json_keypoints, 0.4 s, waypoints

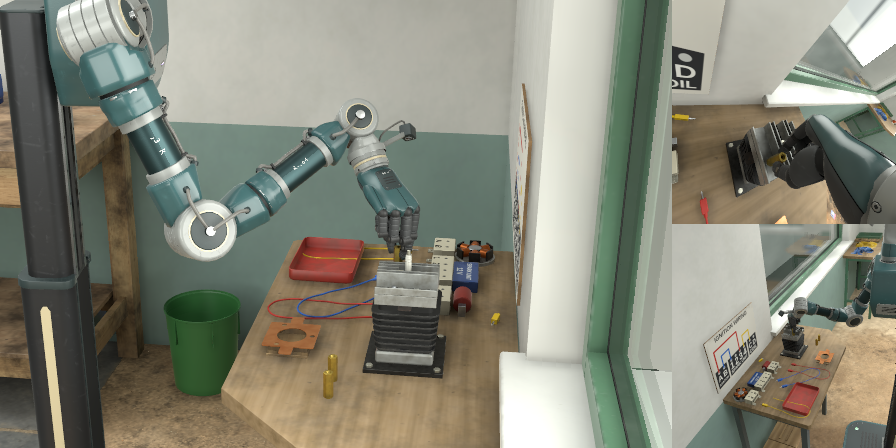R 521 -97 182, 0 0 -100, 61 -79 0, 4, tips 16 33 124, 15 61 126, 6 43 74, -10 41 66, -21 39 59. Base. Camera 475 -1678 829, -3 93 -36, 100 4 0
{"arm": {"points": [521.3, -97.2, 302.0, 513.9, -88.1, 182.0, 528.2, -106.8, 182.0], "thumb": [15.5, 33.3, 124.2], "index": [15.4, 60.5, 126.0], "middle": [6.1, 43.2, 73.8], "ring": [-9.6, 40.6, 65.8], "little": [-21.1, 39.2, 59.3]}, "base": [0.0, 0.0, 0.000]}

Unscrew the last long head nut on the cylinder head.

{"arm": {"points": [523.2, -97.6, 302.2, 513.0, -96.6, 182.2, 532.7, -99.9, 182.2], "thumb": [16.6, 48.0, 119.0], "index": [18.5, 42.8, 119.4], "middle": [6.1, 43.2, 71.4], "ring": [-9.6, 40.6, 63.3], "little": [-21.1, 39.2, 57.3]}, "base": [-0.1, 0.0, 0.000]}
